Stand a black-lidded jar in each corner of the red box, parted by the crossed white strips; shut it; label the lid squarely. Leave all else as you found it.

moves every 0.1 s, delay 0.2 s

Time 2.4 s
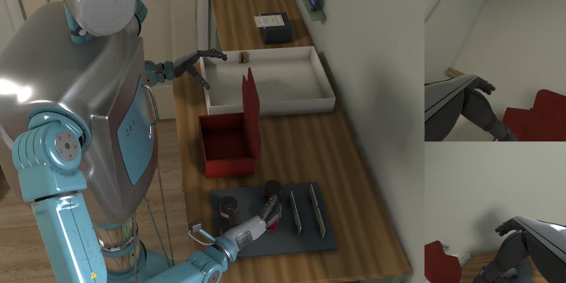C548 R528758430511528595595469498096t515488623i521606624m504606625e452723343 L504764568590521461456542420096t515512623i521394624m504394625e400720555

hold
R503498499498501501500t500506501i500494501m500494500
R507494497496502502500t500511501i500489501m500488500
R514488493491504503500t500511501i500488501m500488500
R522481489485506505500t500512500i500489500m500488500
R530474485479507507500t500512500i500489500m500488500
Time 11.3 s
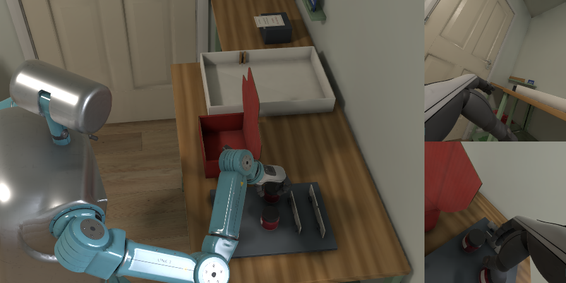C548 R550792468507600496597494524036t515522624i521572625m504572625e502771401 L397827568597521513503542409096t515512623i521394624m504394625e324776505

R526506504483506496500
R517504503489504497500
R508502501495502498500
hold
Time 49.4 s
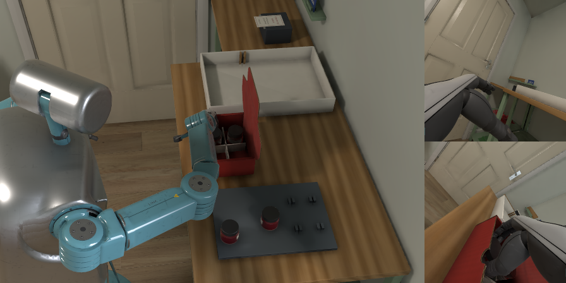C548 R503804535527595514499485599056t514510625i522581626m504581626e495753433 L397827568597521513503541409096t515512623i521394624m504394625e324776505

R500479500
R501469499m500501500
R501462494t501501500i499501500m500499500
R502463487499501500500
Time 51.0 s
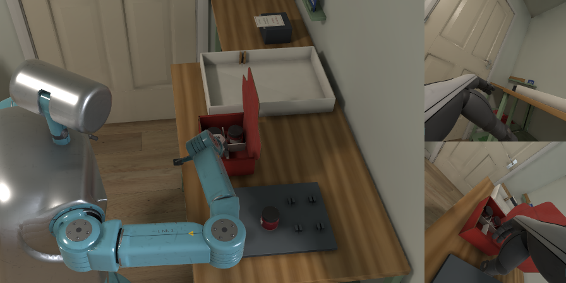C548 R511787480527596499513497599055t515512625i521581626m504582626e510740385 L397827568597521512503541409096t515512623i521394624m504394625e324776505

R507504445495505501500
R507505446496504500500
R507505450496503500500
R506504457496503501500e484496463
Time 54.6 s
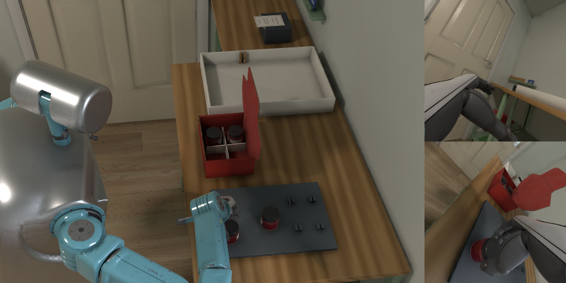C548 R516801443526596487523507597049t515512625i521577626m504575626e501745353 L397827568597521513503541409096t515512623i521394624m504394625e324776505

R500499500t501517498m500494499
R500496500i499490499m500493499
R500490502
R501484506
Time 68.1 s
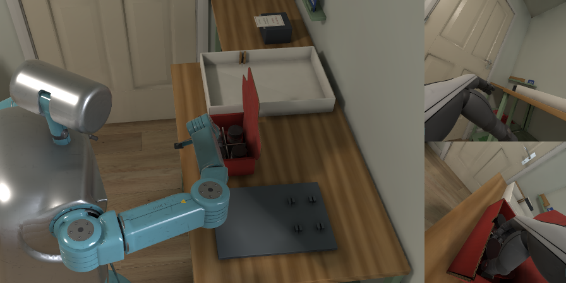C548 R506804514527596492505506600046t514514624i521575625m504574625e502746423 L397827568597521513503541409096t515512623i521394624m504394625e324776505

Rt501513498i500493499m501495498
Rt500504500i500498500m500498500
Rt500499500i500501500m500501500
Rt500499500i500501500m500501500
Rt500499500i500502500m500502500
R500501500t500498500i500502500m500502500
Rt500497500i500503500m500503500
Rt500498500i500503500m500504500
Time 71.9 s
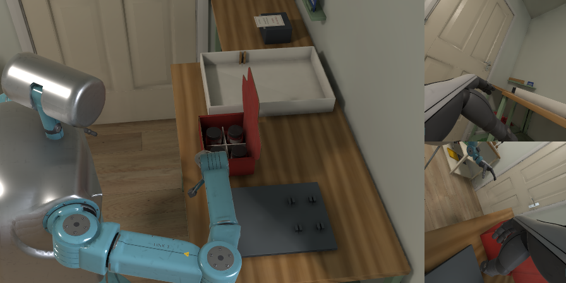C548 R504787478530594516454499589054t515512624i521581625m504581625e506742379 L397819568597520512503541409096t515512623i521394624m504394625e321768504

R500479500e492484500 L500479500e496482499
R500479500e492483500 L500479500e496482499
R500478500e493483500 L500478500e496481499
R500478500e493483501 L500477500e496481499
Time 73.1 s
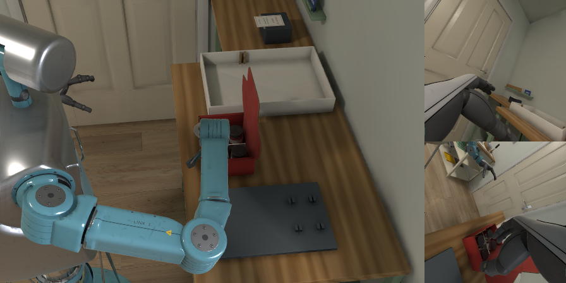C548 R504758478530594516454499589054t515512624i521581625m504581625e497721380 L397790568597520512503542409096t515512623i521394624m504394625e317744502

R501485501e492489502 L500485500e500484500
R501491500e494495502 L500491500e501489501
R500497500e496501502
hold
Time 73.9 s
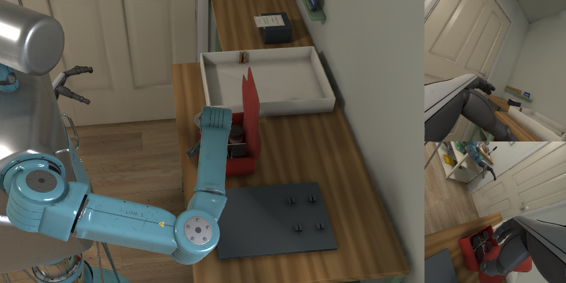C548 R504751478529594516454499589054t515512624i521581625m504581625e494718381 L397782568597521512503542409096t515512623i521394624m504394625e316737502

B502504498
B505512494
B509523488
B514534483
B518543478
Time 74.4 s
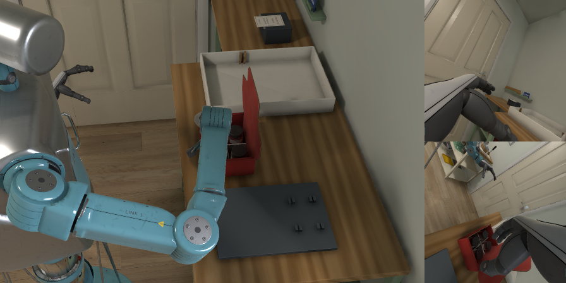C548 R505751480529594516456499590054t515512624i521581625m504581625e493717384 L399782571597521511502542409096t515512623i521394624m504394625e318737509

B521550475
B523556472
B525559470
B526560469
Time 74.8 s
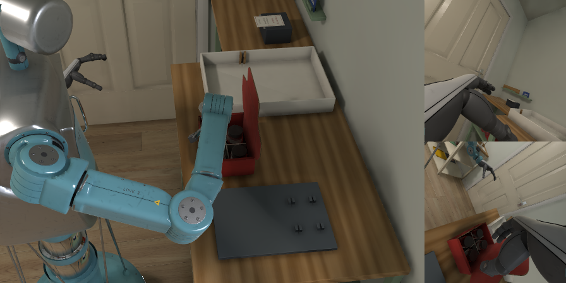C548 R508751493530594514462499592054t515512624i521581625m504581625e489717399 L408782591598521505496542409096t515512623i521394624m504394625e324737537

B525559470
B524556471
B521551473
B518544477
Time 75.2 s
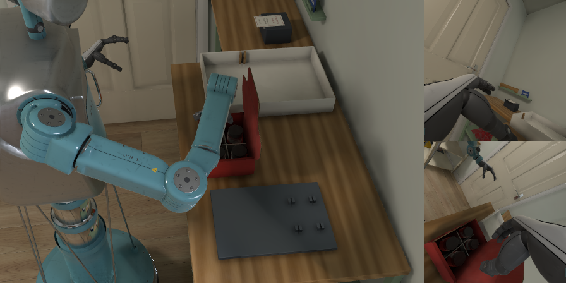C548 R514751510532594511470499596054t515512624i521581625m504581625e487717418 L424782617598521496487541410096t515512623i521394624m504394625e334737570

B515535482
B511526487
B506515492
hold
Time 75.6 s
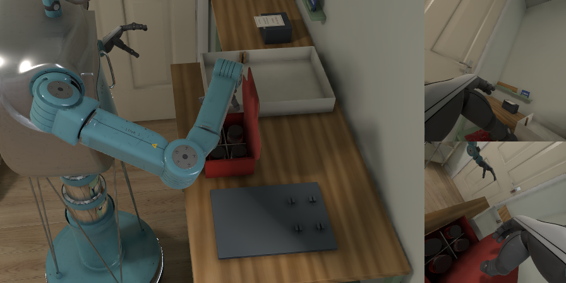C548 R519751523532594508477499597054t515512624i521581625m504581625e486717430 L437782636597521489481541411096t515512623i521394624m504394625e343737591

hold
hold
hold
hold
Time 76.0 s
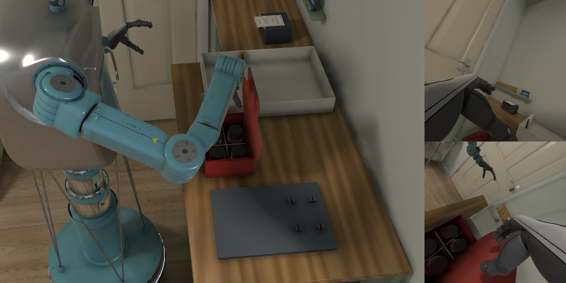C548 R519751523532594508478499597054t515512624i521581625m504581625e486717431 L437782636597521488480542411096t515512623i521394624m504394625e343737592

hold
hold
R500501498500499500500t500504500i500496500m500496500 L504499497503503499500t500497501i500503501m500504500
R501501495500498500500t500503500i500498500m500499500 L509499493507506499500t500491501i500509501m500509500
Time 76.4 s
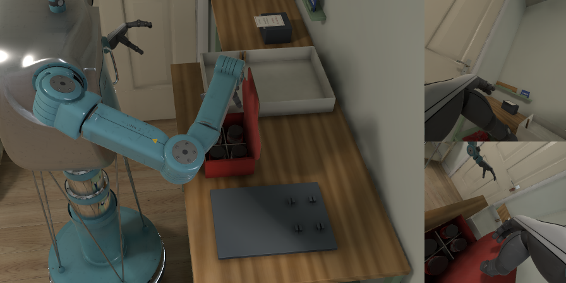C548 R519751523532594508478499597054t515512624i521581625m504581625e486717431 L438782636597521488481542411096t515512623i521394624m504394625e343737592

R502502491501497500500t501508500i500495500m500497500 L518498487513511497500t500488501i500511501m500512500
R501503487501496499500t500501500i500499500m500499500 L526496482518515496500t500488500i500512500m500512500
R501505483501494499500t500506500i500496500m500497500 L533494477523520495500t500489500i500511500m500512500
R501506481501493499500t500499500i500501500m500499500 L537494473526523494500t500488500i500511500m500512500
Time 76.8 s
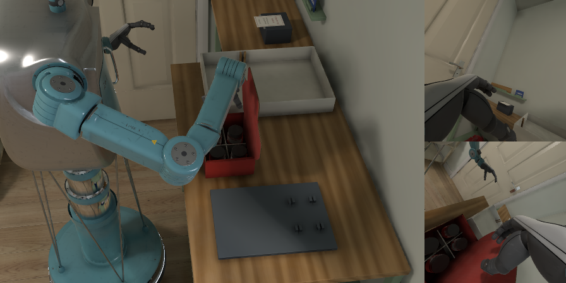C548 R520751520532594510474498597046t515517625i521577625m504579625e485718428 L443781632596520480473554420081t515501625i521405626m504404625e348740598

R501506480501493499500i500501500 L539493471528524494500t500487500i500511500m500512500
R500505480501493499500 L539493471528524494500t500496500i500501500m500501500
R499505479501493500500 L539492471528524494500t501487498i500507499m500503499
R500506479501493500500t500499500 L539492471528524494500t500498500i500504500m500504500
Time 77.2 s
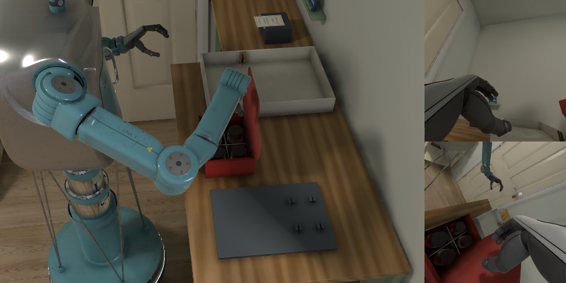C548 R520754513533593515465497594045t515517625i521577625m504577625e482719422 L458779620588524459458580457053t515487625i521419626m504419625e360743611

R501506480501493499500 L540492471528524494500t500497500i500504500m500503500
R502507480500493499500 L540492470528524494500t500487498i500510499m500507499
R503507480500493499500 L540492470528524495500t500499500i500502500m500501500
R504508481501493499500 L540492470528524495500t500504500i500498500
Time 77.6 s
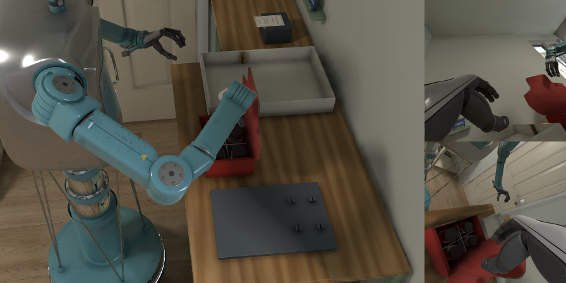C548 R520756505532593520456496590046t515517625i521577625m504577625e478720417 L474776608573537443459591507044t516482624i521423625m504422625e378742623

R505508482501493499500 L540491469528524494500
R507509483501493500500 L540491469528524494500i500497500
R510509485501493500500 L540491468528524494500
R512510487501493499500 L540491468528524494500
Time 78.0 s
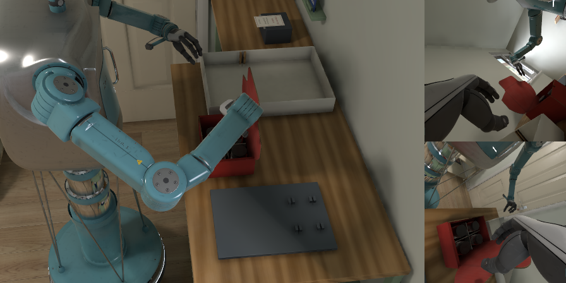C548 R523760496531592524446496584046t515516625i521577625m504577625e476721414 L492774593555559440480578559044t515483624i521423625m504423625e399738632

R514510489501493499500 L540491467528524494500
R515510491501493499500 L540491467528524494500
R517509493501494499500 L540491467528524494500
R518509496500494499500 L539491467528523494500
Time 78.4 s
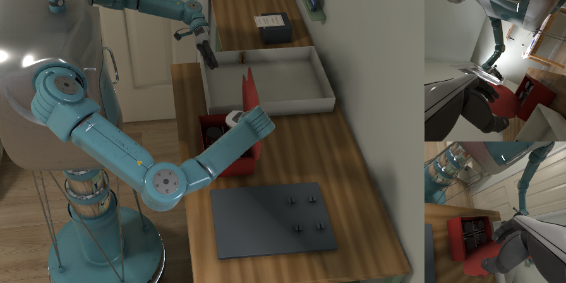C548 R527763492529591529439495579046t515516625i521577625m504577625e478722417 L506772582543575449507553584045t515483624i521423625m504423625e425734630

R517508498500494499500 L536491470526521494500
R514507499500494499500 L531492474522518495500
R510504499501496499500 L522494482516513496500
R506503500 L513496488510508497500
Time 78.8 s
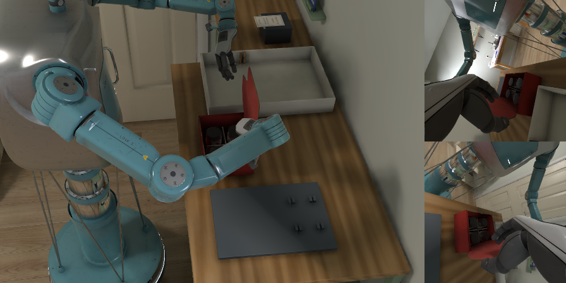C548 R534767491527591532432495573046t515516625i521577625m504577625e481722424 L521769570535588468539518590045t515483624i521423625m504423625e450726618

L506498495505504499500
L502499498
hold
hold
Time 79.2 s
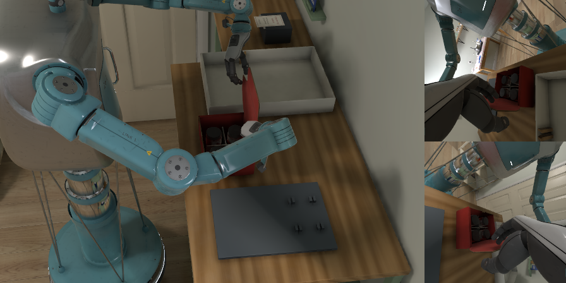C548 R536768491527590534430495571046t515516625i521577625m504577625e482722426 L526768567535591476549505587045t515483624i521423625m504423625e456722613

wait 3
R500500500500499500500
hold
hold
R499500503500501500500 L500500497
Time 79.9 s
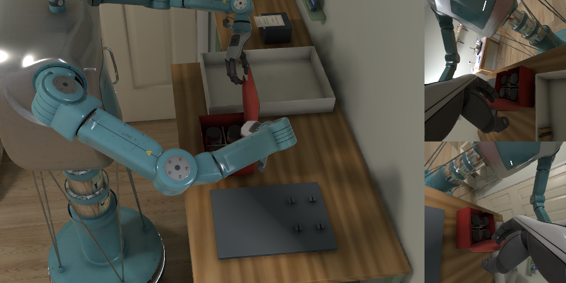C548 R536768491527590534429495570046t515516625i521577625m504577625e482722426 L526768567535591476549505587045t515483624i521423625m504423625e456723613

R499500507 L500500492499499500500
R498500513502503500500 L501500486498496499500
R497499517504506501500e498503498 L502500482497494499500
R496499517506510501500 L501499482495491500500
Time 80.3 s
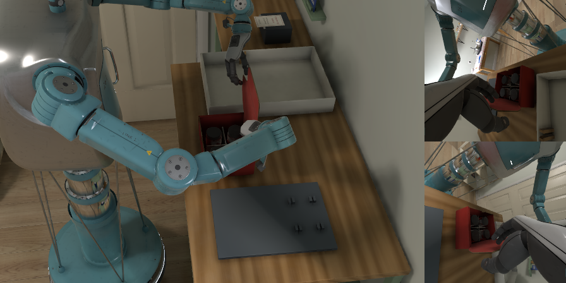C548 R536768493527590533430495571046t515516625i521577625m504577625e482723427 L526768564535590475548506588045t515483624i521423625m504423625e456723613

R496498514507513501500 L500499484493488500500
R495499511508515502500 L498499488491484500500
R495499508509517503500 L497499491490482500500
R495499505511519504500 L496499493489481501500
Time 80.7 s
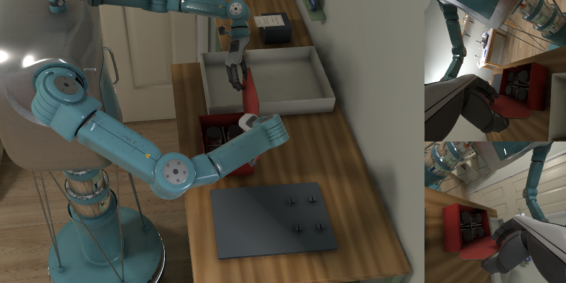C548 R534767499531588536442487580046t515516625i521577625m504577625e479726422 L527767557539588474534512593045t515483624i521423625m504423625e452727615

R494499503511521505500 L495499495488480501500t500500501
R493500503511521505500t501502500 L494500495488479502500e473515512
R493501503511522505500 L494501495488478502500t501498501
R494502504511522505500t503503500 L495502494488478503500t503496500
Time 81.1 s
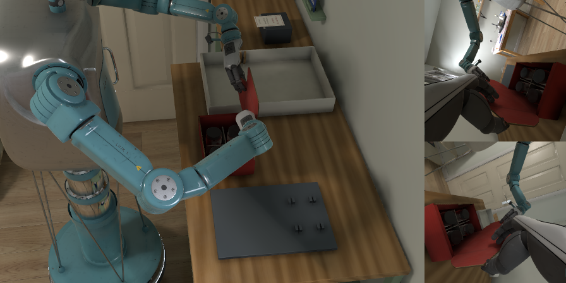C548 R532766501537584539471471591048t513515624i521577625m504578625e471731414 L525766555546584473504529596049t513486624i521423625m505423625e442733620

R494502505510522505500e486502485 L496502494489478503500t503496500i500502500m499501500
R494502506509522506500t504502500 L496502492490478503500t503492499i500505500m499502500
R493502508509521506500t504502500 L495501490490478503500t502495500i500503500
R493502512508519507500 L496502487490480504500t502498500i500501500
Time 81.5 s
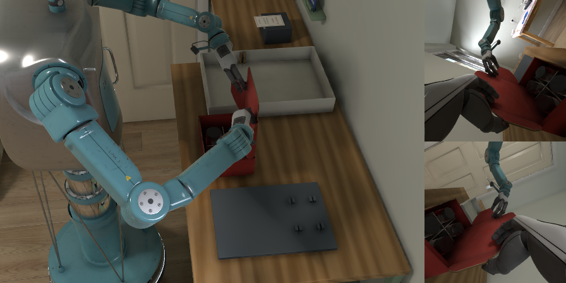C548 R530767503543582538502457590046t513516624i521577625m504577625e465732408 L523767552551582476473542587043t513483624i521425625m504424625e434735624

R493502515507517507500 L498502484491483505500t502500500i500499500m500499500e486531479
R496502513505513506500t505502500 L500502486494487505500i500498500e489532475
R499503508503508504500 L501503491497492504500t502500500e493523479
R500502504501504502500 L501502495499496502500
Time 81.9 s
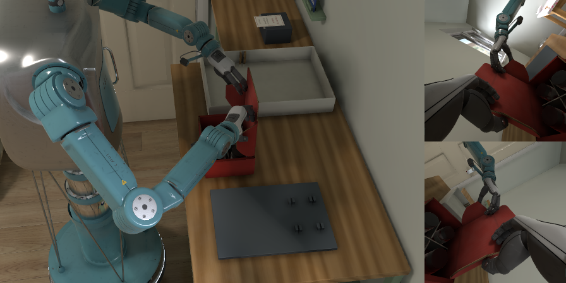C548 R527767507544582536524451583046t514516624i521577625m504577625e460741411 L522767548552582478453549573042t513483624i521426625m504426625e429745618

Lt503500500
Rt503501500m500501500
hold
Li500499500
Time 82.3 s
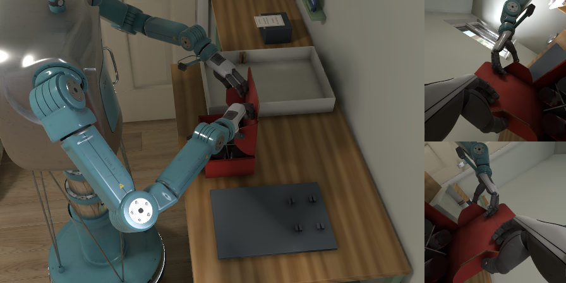C548 R527767509544583535530450581046t516516624i521577625m504577625e459743413 L522767546552583479449549570045t513485624i521424625m504425625e428748615

R500502501499500501500t500501500i500495500m500495500 L500502500t502494500i500502500m500500501
R500502500498499502500t499500500 L500502501501501502500t503485498i500508499m500503500
R500503499496497502500i500495500m500495500 L500503501503503503500t504477495i500514497m500506498e504499498
R500503499494494502500i500496500m500495500 L500502500506506504500t503477494i499514497m500507498
R499503500492492504500i500496500m500495500 L499502498507508505500t503479494i499513497m500509498
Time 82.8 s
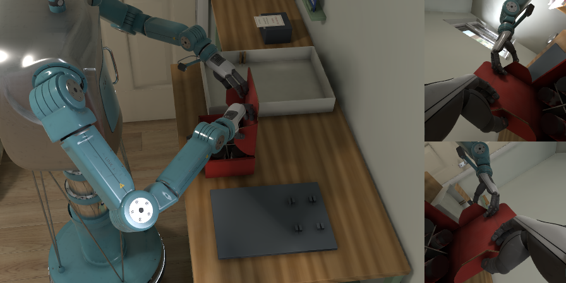C548 R527768509542584534529452583042t514516624i521573625m504573625e460742413 L522768546550584480448548571035t514478624i521430625m504426625e429747615

R499503501490491505500i500496500m500495500 L499502498509509507500t502485496i500509498m500508499
R499503501488490505500i500496500m500495500 L499502498510510508500t501489497i500507498m500507499
R499503502487489505500i500496500m500495500 L499502498511512508500t501490498i500505499m500506500
R499502501487488505500i500496500m500495500 L499502498511512509500t501490497i500507499m500505500
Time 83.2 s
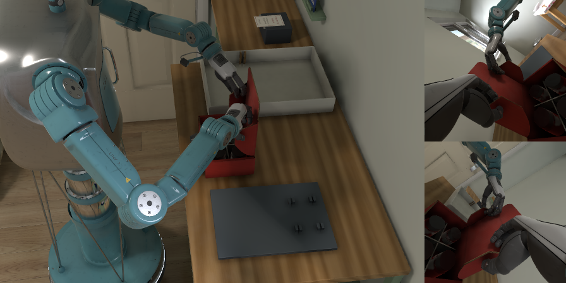C548 R526769508535590527522464591037t514515624i521568625m504567625e467735414 L521769546541590484454535581003t516459619i521444621m504437623e435743616

R499502501487488506500i500496500m500495500 L499503498511512509500t501490497i500508498m500505500
R499501501488489505500i500495500m500495500 L500504498511512509500t501488496i500511497m500505500
R500501501489490505500i500495500m500495500 L500504499510511508500t501487495i499512496m500504499
R500501501490491504500i500495500m500495500 L499505499509509507500t501486495i499513496m500504499
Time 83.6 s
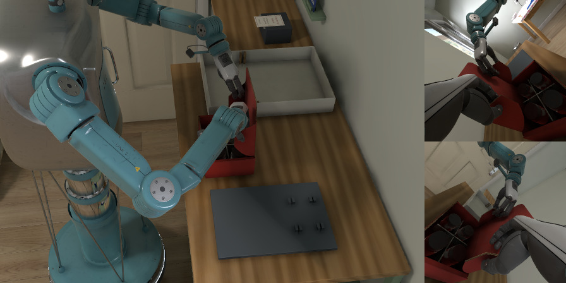C548 R525770508524596513506485599032t515515624i521562625m504560625e475729419 L520770546526596494467515593000t517458621i521444623m504444623e445737613

R500501500492493504500i500495500m500495500 L500505500508507506500t501485494i499513495
R500501499494495503500i500495500m500495500 L500505501506505504500m500502500
Ri500495500m500495500 L500506501503503503500t500484493i500513495
R500501499499499499500i500495500 L499506501502502501500
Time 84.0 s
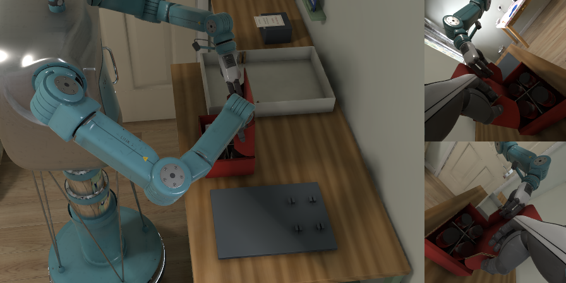C548 R524771508518598504496496600026t515515624i521557625m504554625e479726424 L519770546519598501475504597000t518458621i520445624m504447622e451733611

R498501499500499497500t501513499i500496498m500498499 L497507501502501498500
R494503499500500494500t502523496i499491495m500496497 L494509500502500494500
R490506499501500489500t503530493i499487493m501494496 L490511498502500490500
R486508499502500485500i499490495 L486514498502500486500
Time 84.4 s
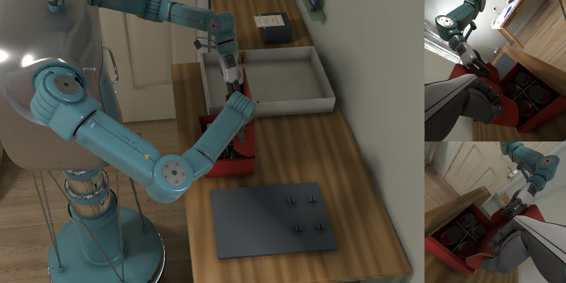C548 R523772507522598503494498600011t516523624i521548623m504549624e478726422 L518770546522598503477502597000t518459621i522445624m504448622e449734612

R483510499503500482500t501519494i499490497m500493498 L483517498503500482500
R481513499503500480500i498489496 L481520498503500479500
R481516498503500478500t501519493i499487495m500493498 L481523498503500477500
R482519498503500476500t502523492i499486494 L482525497503500477500
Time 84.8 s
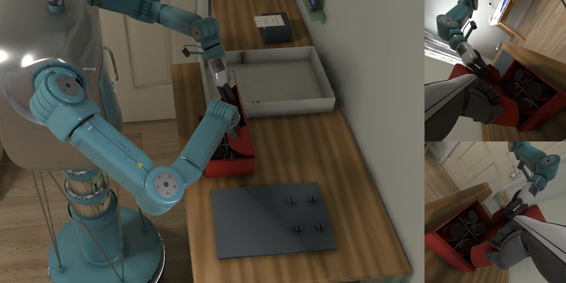C548 R518775507541591506494496600000t516532623i519544622m504545623e471732415 L513773546541591506478503597000t518459622i522445624m504448622e439739617

R483520498503500476500 L483526497503501476500i498513494m500499500e450533493
R485520498503500476500 L485525497503501476500e444538483
R487520499503500477500 L487524497503500477500e436542467
R489519500503500479500 L489523498503500479500m500502499e435538457
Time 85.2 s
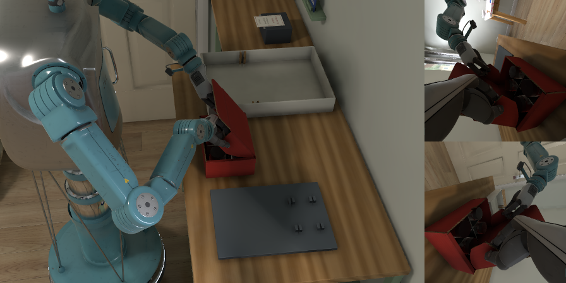C548 R512782506568573510492494600000t516530624i520542623m503543623e456743410 L507781544568572509480507598000t517459622i521445624m504447622e419751615

R492518499502500482500 L491522500504499482500e445527459
R494515499502500485500 L494519501503499486500e463514471
R497511500501500490500 L497514500502499490500e479507482
R498507500500500494500 L499510500502500494500e489503490
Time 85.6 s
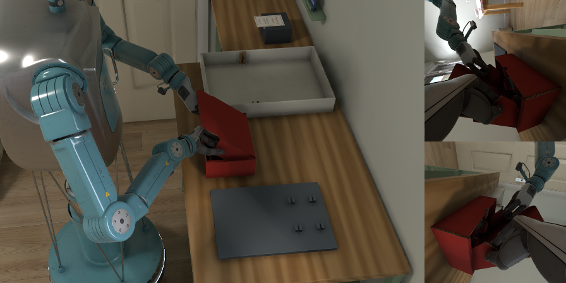C548 R508788505585551513490492599000t516530624i520542623m503543623e439754412 L503788544585551512482508598000t517459622i520445624m504448622e398762601

L500506500501500497500e495502495
Lt500482492m501500500e498501498
R501500501
hold
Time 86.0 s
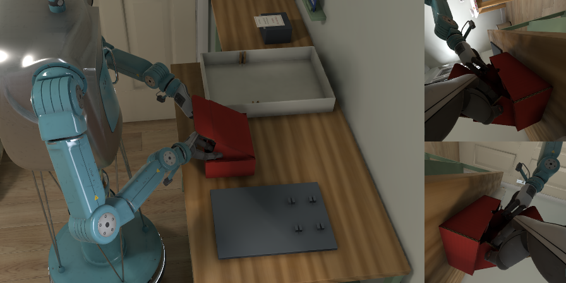C548 R508791505589544513489492599000t516530624i520542623m503543623e434756413 L502790544589543512483508598000t516459622i520445624m504447622e395763598

hold
R501500500t501520494i498490495m501496498
R501500499t500508498i499496498m501499499
Rt500499500i500501500m500501500
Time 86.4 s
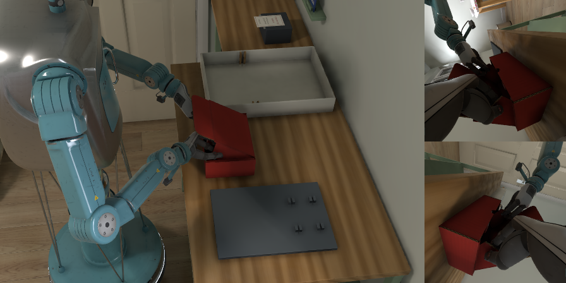C548 R508791505589544513489492599000t516530624i521542623m503543623e434756413 L502790544589543512483508598000t516459622i520445624m505447622e395763598

hold
Rt500500499i500503501m499502500
Rt500500499i500505502m499503500
Rt500498499i501510502m499507500 Lm499500501
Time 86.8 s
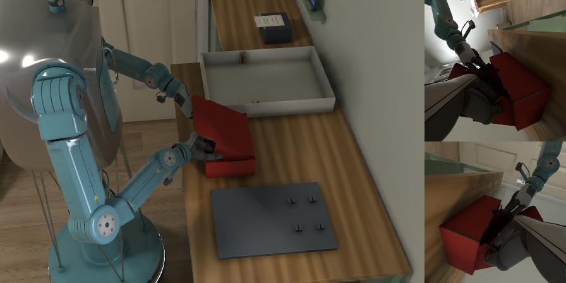C548 R508791505589544513489492599002t516526624i520541622m503544623e434756413 L502790544589543512482508598000t516459622i520445624m505447622e395763598

R500500500t499493500i501520503m499514501
R500500499t499488500i501526502m500521502
R499499496t499485500i500525501m500524501
R494497492t500485500i500522500m501523501 Lt501481492i499515494m500503499
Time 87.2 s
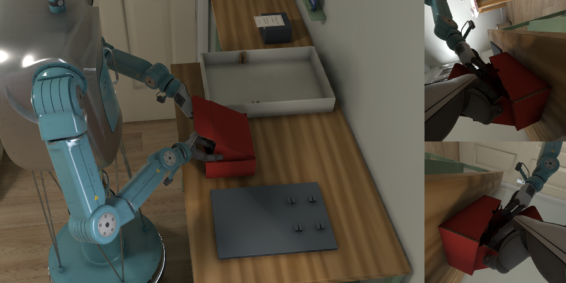C548 R508790505589544513489492599033t515516624i521564625m502563625e434756413 L503790544589544512482508598000t516458621i520446624m504446624e395763598

R488493488t500484501i500520500m502517501 Lt501484494i500513495
R482489484i500515500m502515500 Lt502482492i500514494
R477486480t500496500i500508500m501509500 Lt503480491m501504498
R477486475t500502500
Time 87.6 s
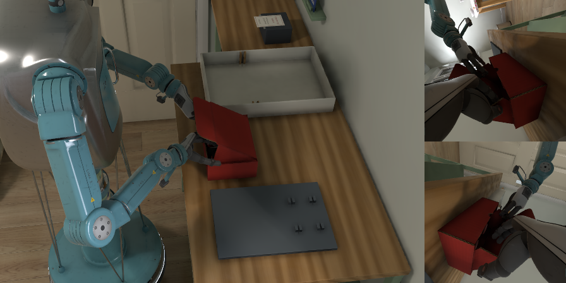C548 R502787499589544513489492599074t515498625i521588625m504586625e431753408 L502790544589544512482508598000t515459622i520446624m504446624e395763598

R482487470501501500500t500504500
R493490467502503503500t500504500
R504492468503506507500
R516492473506510513500t500502500
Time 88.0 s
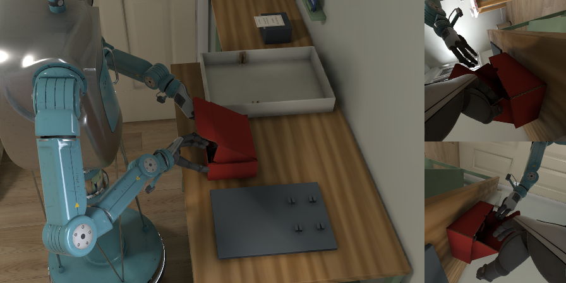C548 R496782489588546512491491599072t515502625i521589625m504589625e423746397 L502790544589544512482508598000t515458622i520446624m504446624e395763598

R524490480509514519500
R530487489511517523500
R533484496512518526500
R532481504513519527500
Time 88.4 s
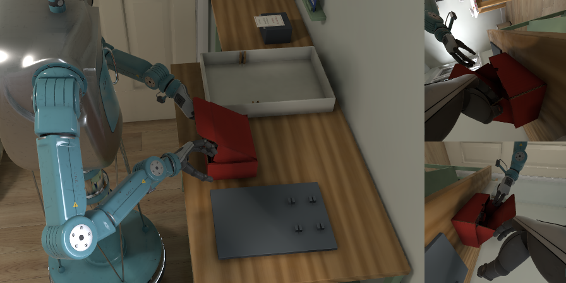C548 R505779480576565503513480597070t515504625i521589625m504589625e430739393 L502790544589544512482508598000t515458622i520446624m504446624e395763598

R530480510513520528500
R526481516513519528500
R523482520513519528500
R520485525513519528500
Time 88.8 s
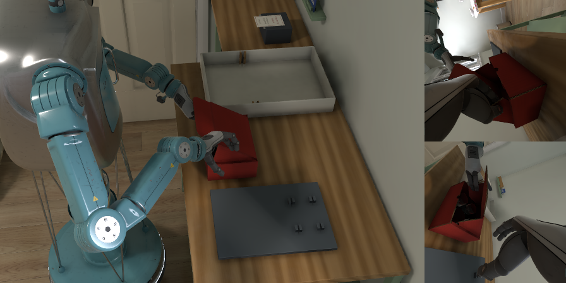C548 R516772483545589500547476585070t515504625i521589625m504589625e447740400 L502790544589544512482508598000t515458622i520446624m504446624e395763598

R518488528513519527500
R516493530513519527500
R515498530513520527500
R515503530512520527500
